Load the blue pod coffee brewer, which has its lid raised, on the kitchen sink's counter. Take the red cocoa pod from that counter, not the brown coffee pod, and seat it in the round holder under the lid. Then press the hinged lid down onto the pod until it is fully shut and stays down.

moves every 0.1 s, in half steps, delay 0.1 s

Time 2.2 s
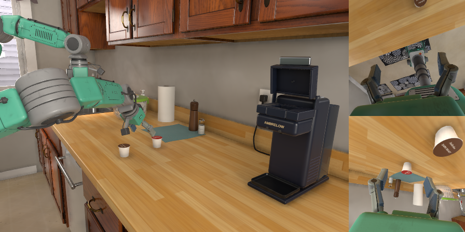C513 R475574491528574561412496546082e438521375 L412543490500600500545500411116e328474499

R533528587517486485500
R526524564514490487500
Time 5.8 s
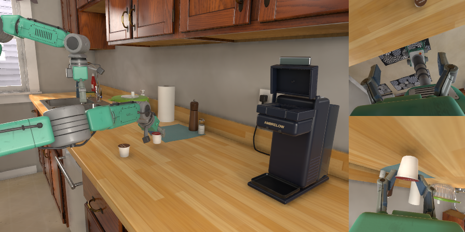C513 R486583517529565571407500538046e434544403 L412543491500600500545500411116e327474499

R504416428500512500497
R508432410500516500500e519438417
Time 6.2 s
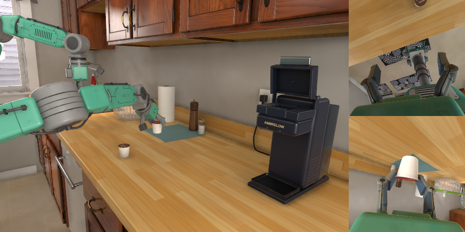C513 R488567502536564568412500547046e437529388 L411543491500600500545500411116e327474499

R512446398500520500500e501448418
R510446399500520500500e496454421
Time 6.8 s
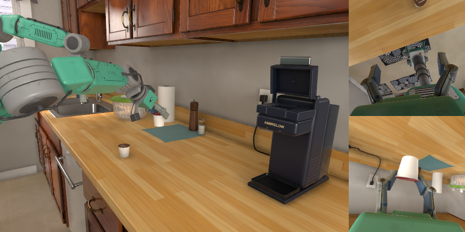C513 R492550470550564559424500565046e435512361 L412543490500600500545500411116e327473499

R511446401500520500500e483478431
R511444401498520501500e482480434
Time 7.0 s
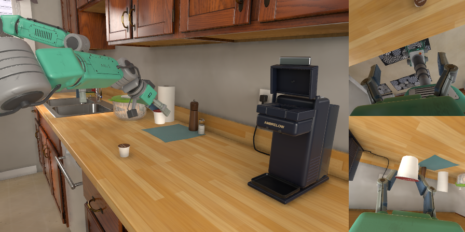C513 R493545460554563555429500570046e433509353 L412543490500600500545500411116e327474499

R511446401498520501500e480484438
R514446401498520501500e479488440 L497498502
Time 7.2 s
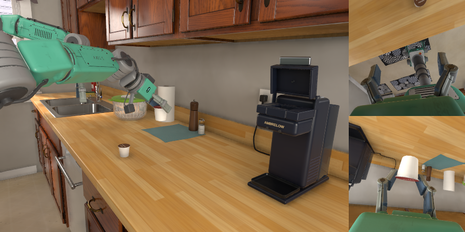C513 R495539449558564551434500575046e431506345 L412542490500600500545500411116e327474499

R520448403498520501500e482494446
R527448403499520498500e483498452
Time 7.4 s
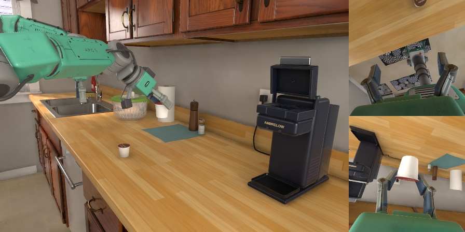C513 R496534439561564547440499580046e429505338 L412543490500600500545500411116e328474499

R536452407499518498500e487502459
R544454409498516501500e491506466
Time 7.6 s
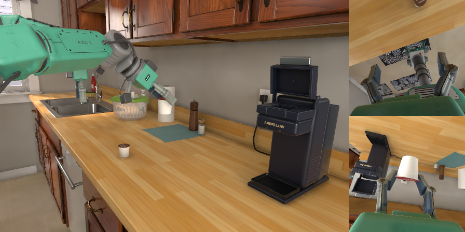C513 R500529428564564542445500584046e427504332 L412543490500600500545500411116e327474499

R553456413498514501500e496506477
R556460421500512500500e498508485
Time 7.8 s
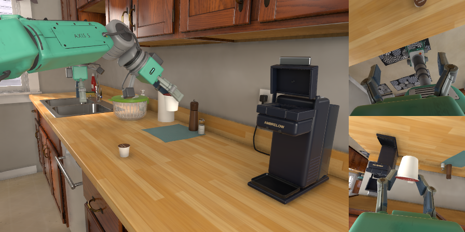C513 R505525419566564539450500586046e425505328 L412542490500600500545500411116e327474499

R548466435499510498500e502508492
R532474456499506498500
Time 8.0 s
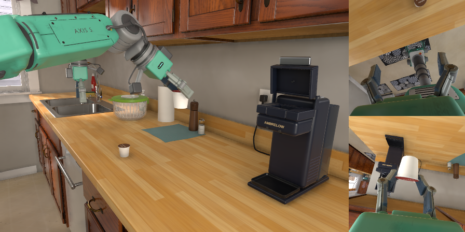C513 R511521410568564536453499588046e425506326 L412543490500600500545500411116e327474499

R515486478
R503494494500502500500
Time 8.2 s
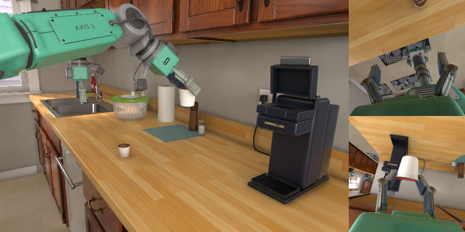C513 R514519406568564535455500589046e425506325 L412543490500600500545500411116e327474499

hold
hold
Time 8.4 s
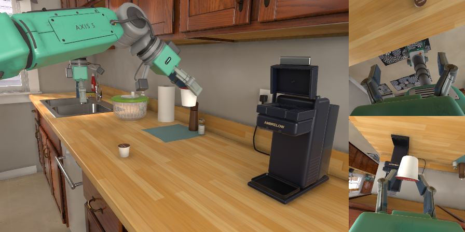C513 R515519406568564534455500589046e425506325 L412543490500600500545500411116e327474499

hold
R496494500
R494494501
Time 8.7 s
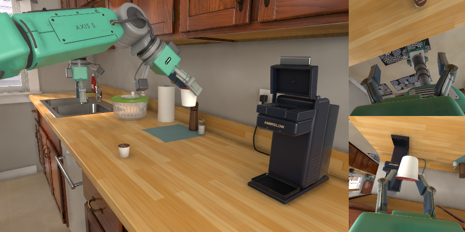C513 R515519406568564534455500589046e425506325 L412543490500600500545500411116e327474499

R495494503
hold
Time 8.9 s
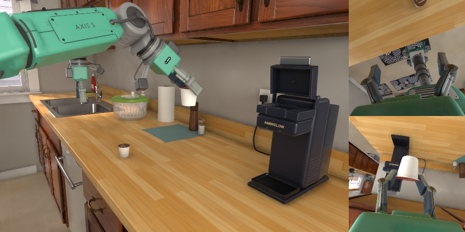C513 R515519406568564534455500589046e425506325 L412543490500600500545500411116e327474499

hold
hold
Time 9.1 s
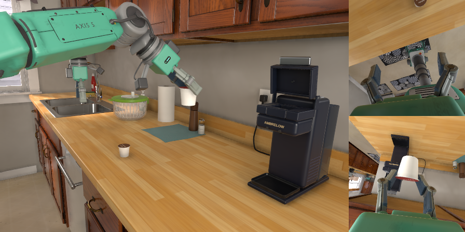C513 R515519406569564534455500589046e425506325 L412543490500600500545500411116e327474499

B502497501
B507490504
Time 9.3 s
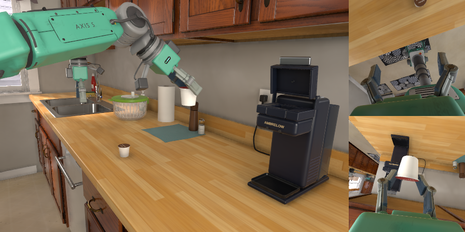C513 R515519406568564534455500589046e425506325 L412543490500600500545500411116e327474499

B515478509
B523467514
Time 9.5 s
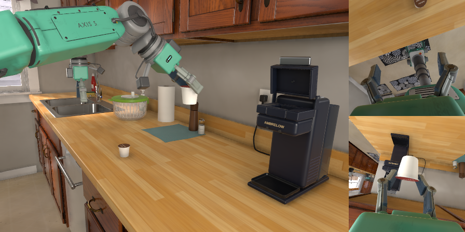C513 R516518407569564535455500589046e427506324 L413542490500600500546500411116e329474498

B529457518
B533451520
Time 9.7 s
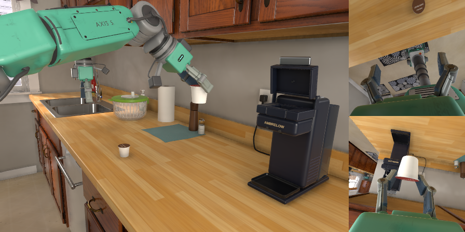C513 R525518408568564536453501588046e436506323 L419543489500600499548499412116e334474495

B536448522
R497496495 B537448522
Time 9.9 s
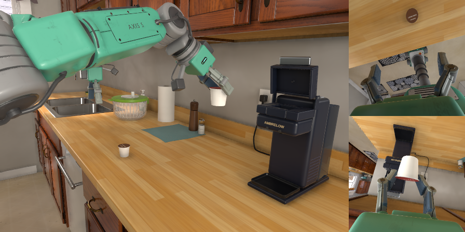C513 R538519406566564538450500587046e449507320 L429543484500600500551500414116e343474489

B535451521
B531457519
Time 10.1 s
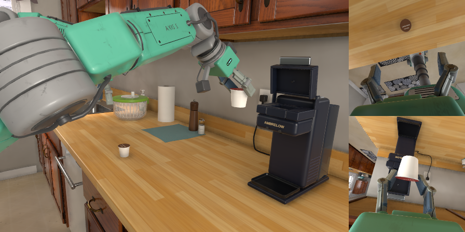C513 R550519406565564541447499585046e464506318 L440543480500600500554500416116e353474483

B526464516
B519473512
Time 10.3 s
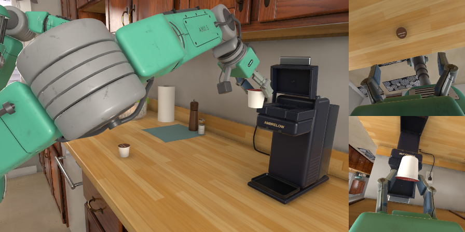C513 R561520407564564542445499583046e478506317 L448543478499600500556501417116e361474479

B511484507
hold
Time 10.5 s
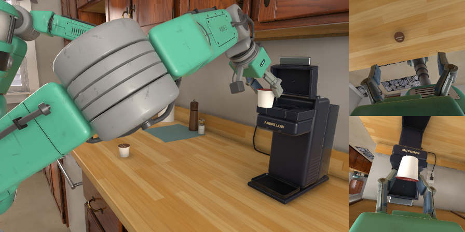C513 R566519408563564543444499583046e486505317 L453543478500600500557500418116e366473477

hold
hold
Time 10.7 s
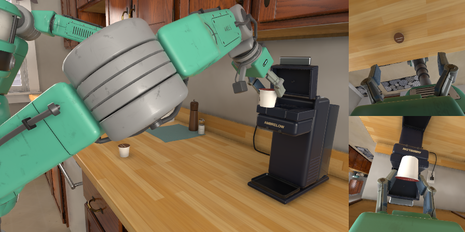C513 R566519409563564544443500582046e488505317 L453543478500600500557500418116e367473476

hold
hold
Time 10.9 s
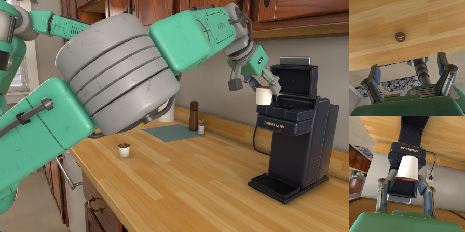C513 R564518410563564543443500582046e488505317 L451542479500600500557500418116e366473477

hold
hold
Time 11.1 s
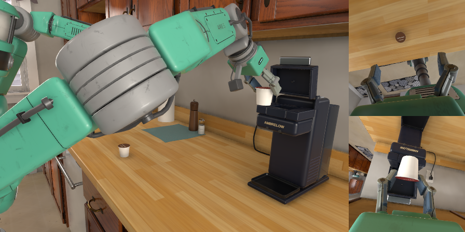C513 R565519410563564543443500582046e488506317 L452543479500600500557500418116e367473476

hold
hold
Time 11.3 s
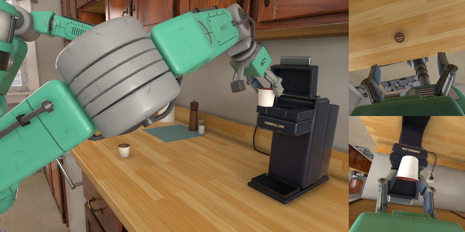C513 R566519409563564543443500582046e488506316 L453543478500600500557500418116e368474475

hold
R515496517
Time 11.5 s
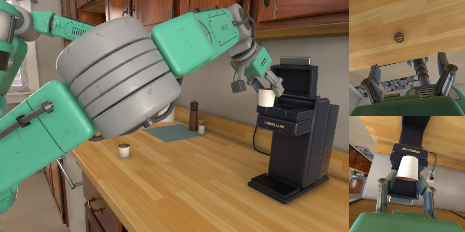C513 R566519409563564543443500582046e488506316 L453543478500600500557500418116e368474475

R535498533
R553500548 L498498501
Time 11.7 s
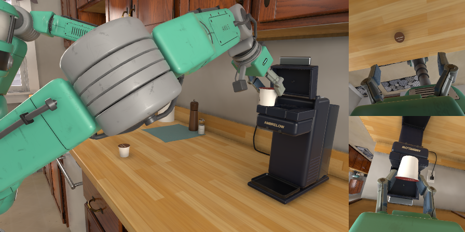C513 R568519411563564544443500582046e489506318 L452542478500600500557500418116e368474476

R562500554
R564498553
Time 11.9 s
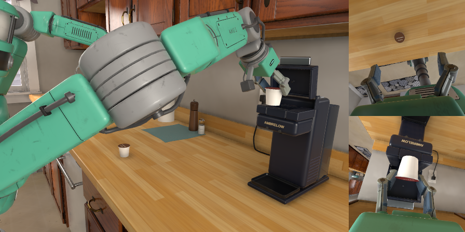C513 R575519416563565543443500582046e490506325 L452543478500600500557500418116e368474476

R556500548
R538508533
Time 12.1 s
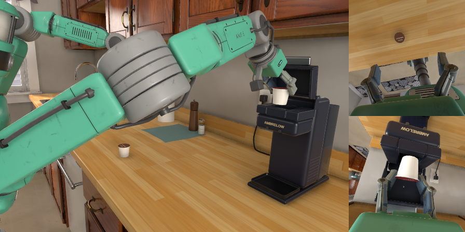C513 R582520422563565543443500582046e492507335 L452543478500600500557500418116e368474475

R519518517e515526533
R505522504
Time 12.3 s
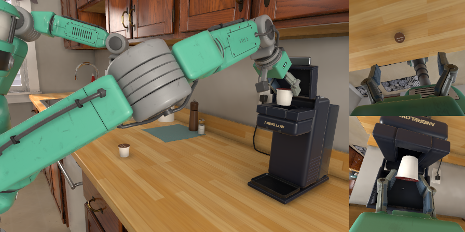C513 R586521425563565543443500582046e493509343 L453543478500600500557500418116e368474475

R499526498
R497526499
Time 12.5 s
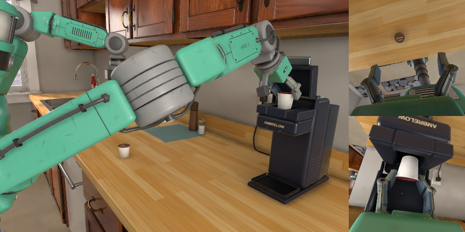C513 R586524425563564543443500582046e494511343 L452543478500600500557500418116e368474475

R496524500
R494514501
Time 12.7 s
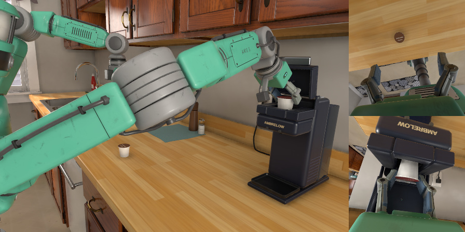C513 R587527425563564543443500582046e495512342 L452543478500600500557500418116e368474475

hold
hold
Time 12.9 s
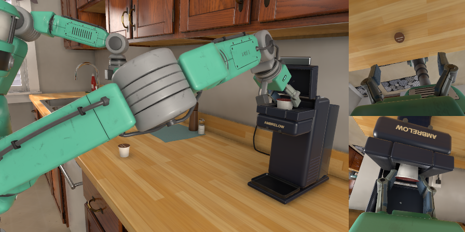C513 R586529425563564544443500582046e495512341 L452543478500600500557500418116e368474475

hold
R496500500498500501514
hold
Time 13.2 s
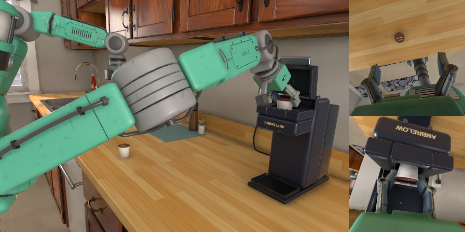C513 R586528425563564544443500582046e495512341 L452543478500600500557500418116e368474475

hold
hold
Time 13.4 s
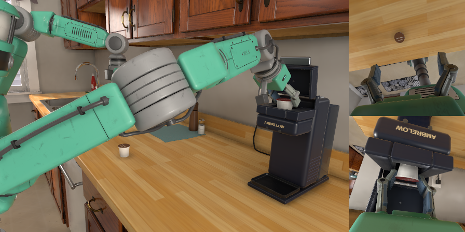C513 R586528425563564543443500582046e495512341 L452543478500600500557500418116e368474475

R497496499
hold
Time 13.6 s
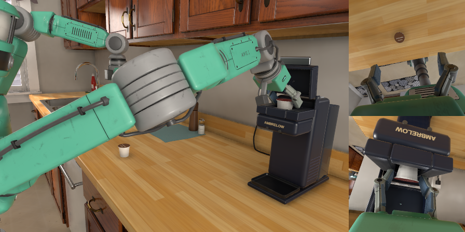C513 R586529425563565543443500582060e495512341 L452543478500600500557500418116e368474475

R495492499501500497500
R480480489503500494500
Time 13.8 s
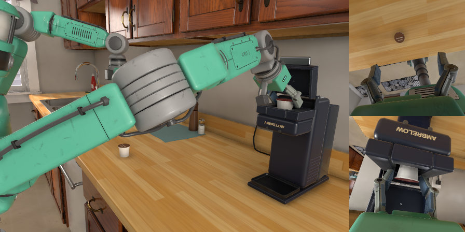C513 R586529425563565543443500582060e495512341 L452543478500600500557500418116e368474475

R465462476507500489500
R456436468514498480500
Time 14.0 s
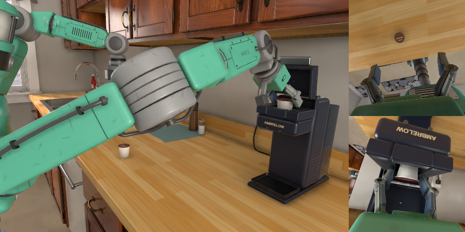C513 R585528424564563544444500583060e495511338 L453543478500600500557500418116e368474475

R457420467517498474500e481484423
R473414481520500470500e488492447
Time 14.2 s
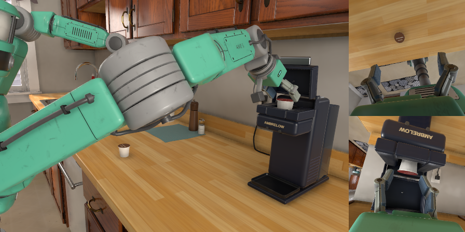C513 R581522421568557547443500582060e492508330 L452543478500600500557500418116e368474475

R491416496521500469500
R501418506521500469500
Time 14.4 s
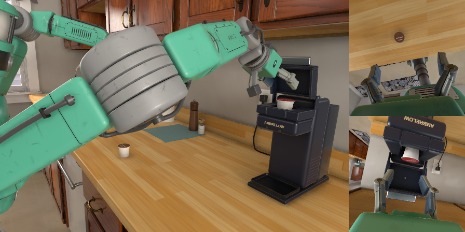C513 R578513418574545550443501582060e491507323 L452542478500600500557500418116e368474475

R505418509521500469500
R514426515521500469500
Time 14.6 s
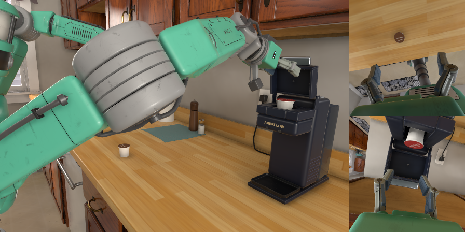C513 R579505419578533553443501582060e490506321 L453543478500600500557500418116e368473475

R528440523521500472500
R546468536515500478500
